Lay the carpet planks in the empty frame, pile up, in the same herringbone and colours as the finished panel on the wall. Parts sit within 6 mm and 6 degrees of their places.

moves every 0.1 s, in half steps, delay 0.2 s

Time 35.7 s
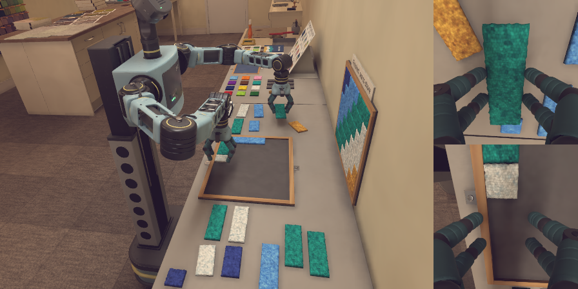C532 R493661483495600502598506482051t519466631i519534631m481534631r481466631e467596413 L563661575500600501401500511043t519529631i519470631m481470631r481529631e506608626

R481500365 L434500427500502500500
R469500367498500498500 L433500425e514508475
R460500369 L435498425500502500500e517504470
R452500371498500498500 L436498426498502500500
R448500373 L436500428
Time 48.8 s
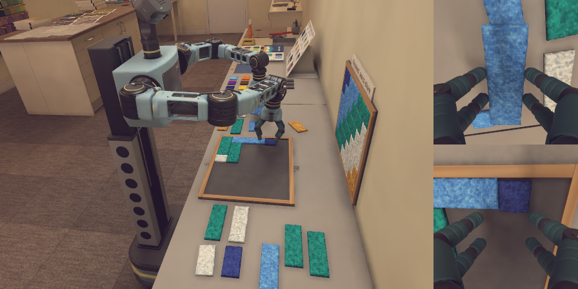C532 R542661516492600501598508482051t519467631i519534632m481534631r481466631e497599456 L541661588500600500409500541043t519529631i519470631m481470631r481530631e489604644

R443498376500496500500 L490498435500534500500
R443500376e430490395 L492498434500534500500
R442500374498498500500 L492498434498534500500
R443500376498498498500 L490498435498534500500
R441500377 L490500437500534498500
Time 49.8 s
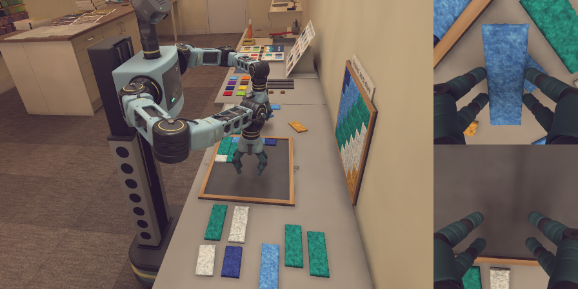C532 R518661461495600501599505486051t519467631i519534632m481534631r481466631e463596411 L538661559500600500443500582043t519529631i519470631m481470631r481530631e505610628

R443500376 L490498437498534500500
R443500376498496500500 L490498437498534500500
R443500378 L492498436498534498500
R443498380498498498500 L492500436500534498500
R443498380498498498500 L493500438500534498500
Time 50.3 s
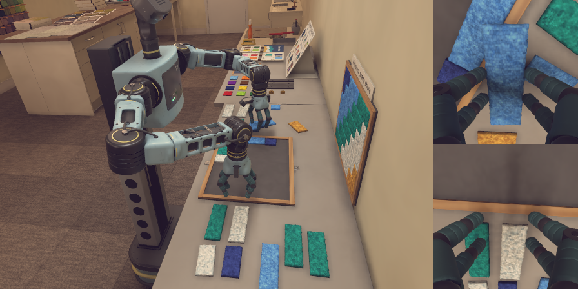C532 R505661434497600501599503488051t519467631i519534632m481534631r481466631e437596402 L536661544499600500467500594043t519529631i519470631m481470631r481530631e511611616

R443498378498498498500 L491498439500534500500
R443496378498498498500 L491498439500534500500
R443496380498498498500e443502511 L490500437498534500500e509502462
R443494380498498498500 L491504439498534500500e512498443
R449494391498496498500 L491510443500532500500
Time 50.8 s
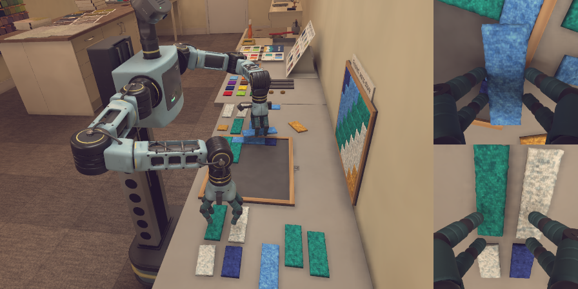C532 R493661406498600501600502490051t519467631i519534632m481534631r481466631e418595403 L535661529500600500493499600043t519529631i519470631m481470631r481530631e516612603

R457496410 L493520452500530498500
R470498438498498498500 L496522468498522498500
R484498468 L497514486
R494496491
hold
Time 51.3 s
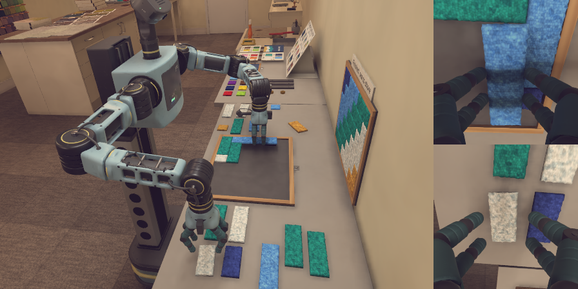C532 R483660384500600501600500492051t519467631i519534632m481534631r481466631e410595405 L533664517500600500517500599043t519529631i519470631m481470631r481530631e518612592

L498498502500500500500
hold
hold
hold
hold
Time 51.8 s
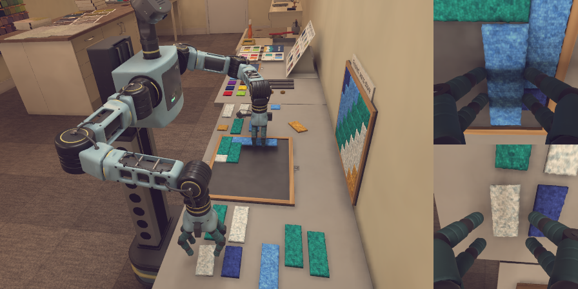C532 R482660382500600500600500492051t519467631i519534632m481534631r481466631e409595405 L533665516500600500518500598043t519529631i519470631m481470631r481530631e518613592

R499496506 L499500504
hold
hold
hold
R498518502 L498508498510500498500
R498536502 L497518494518500497500
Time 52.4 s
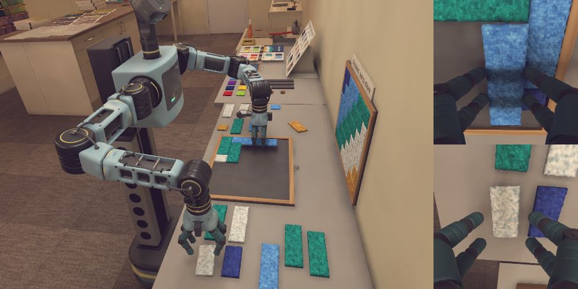C532 R482660383500600500600500492051t519467631i519534632m481534631r481466631e409595405 L533665517500600500518500598043t519529631i519470631m481470631r481530631e518613592

R498550500 L497524492520500496500
R498552500 L497522496514500497500
R498542502 L498516500
R497532505 L497510505
R496518503 L494504503
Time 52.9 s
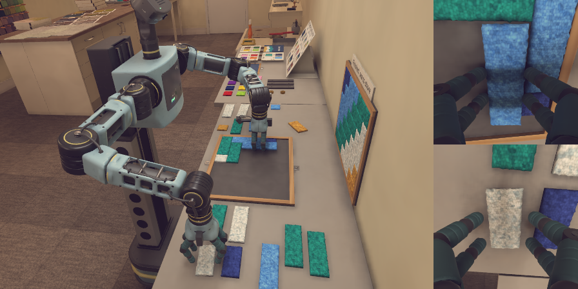C532 R482669382500600500600500492051t519467631i519534632m481534631r481466631e411595405 L533669515501599511518489598043t519529631i519470631m481470631r481530631e518613586

R498510502 L492502503
L492500501
R498500502
Ri500500499
hold
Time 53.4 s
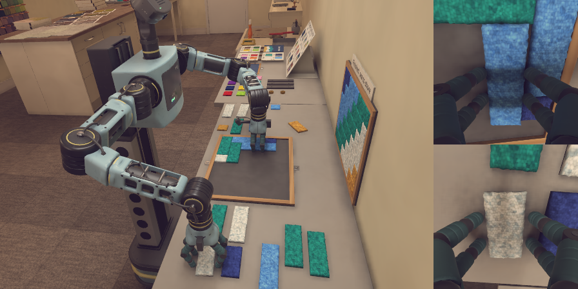C532 R482673383500600500600500492051t519467631i519534632m481534631r481466631e412595404 L532670516502599511518489598043t519529631i519470631m481470631r481530631e517614585

hold
Rt500505500i500495500m500495500r500505500 Lt500498499i500504499m500503499r500497499
Lt500499500i500499500m500501500r500501500
Rt500505500r500505500 Lt500502500i500498500m500498500r500502500
Rt500502500 Lt500504500i500496500m500496500r500504500
Rt500504499i500493499m500493498r500506499
hold
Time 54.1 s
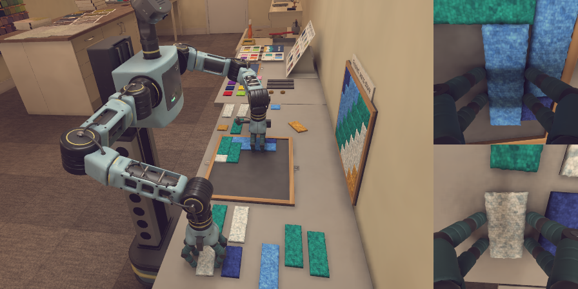C532 R482673383500600500600500492044t519470631i519531631m481531631r481470631e412595405 L532670516502599511518489598046t519531631i519468631m481469631r481531631e517614585

Rt500505499i500492499m500492499r500507499 Li500499500
Rm500493499
R500488502 L499498508
R498470502 L501498518
R501454516500492500500 L504498522
R503448538500480500500 L503500514
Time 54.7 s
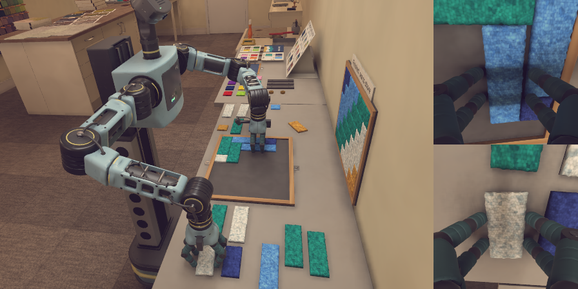C532 R482672382500600500600500492043t519471631i519530631m481530631r481471631e412595405 L532670516502599511518489598051t519533631i519466631m481466631r481534631e517614586

R509452570500466500500 L499488504
R514462599500458500500e494502503 L498470500
R518474619500452500500e502504502 L495456507500490498500
R518484629500452500500e514504497 L490452522498474498500
R518492631502450500500e525502493 L483460542498456500500
